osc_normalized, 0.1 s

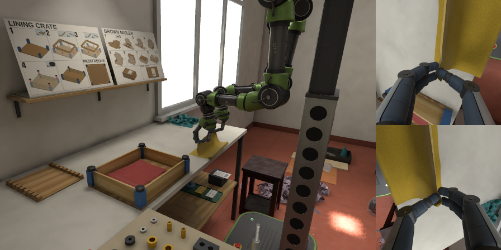R 417 -21 82, 40 2 -92, 92 6 40, 0, tips 0 -6 143, 12 8 145, -12 9 146. L 404 179 81, 40 2 -92, -92 -5 -40, 0, tips 0 5 143, 12 -7 146, -12 -7 145. Base. Camera -158 1223 553, 49 -81 -31, -85 -52 2

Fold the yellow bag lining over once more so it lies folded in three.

[0.031, -0.002, -0.065, -0.004, 0.043, -0.001, 1.00, 0.000, 0.000, 0.000, 0.000, 0.000, 0.000, 0.000, 0.000, 0.000, 0.026, 0.006, -0.067, 0.004, 0.038, 0.000, 1.00, 0.000, 0.000, 0.000, 0.000, 0.000, 0.000, 0.000, 0.000, 0.000, 0.000, 0.000, 0.000]
